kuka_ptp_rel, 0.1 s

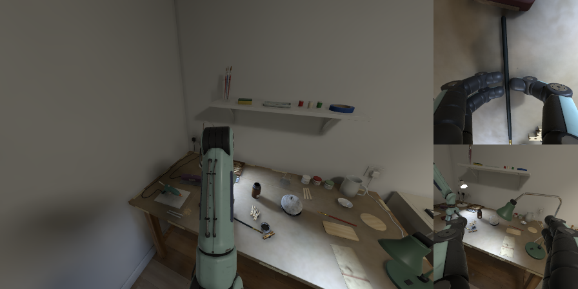R joints 9 -4 0 140 68 68 -74, 471 -86 389, 46 88 -12, 89 -46 7, 152, tips 0 -92 177, 15 90 178, -15 90 178. L joints 46 18 -15 120 -20 30 160, 280 613 1, 0 0 -100, 80 60 0, 9, tips 0 18 158, 15 -14 159, -15 -14 159. Torso joints 418. Camera 4 84 785, 33 83 -45, 93 -38 0

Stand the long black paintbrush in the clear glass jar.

L: GRIP(2.4)
L: SET_thumb({thumb_x 0.0, thumb_y -1.2, thumb_z -0.4})
L: SET_index({index_x 0.0, index_y 1.0, index_z -0.4})
L: SET_middle({middle_x 0.0, middle_y 1.0, middle_z -0.4})
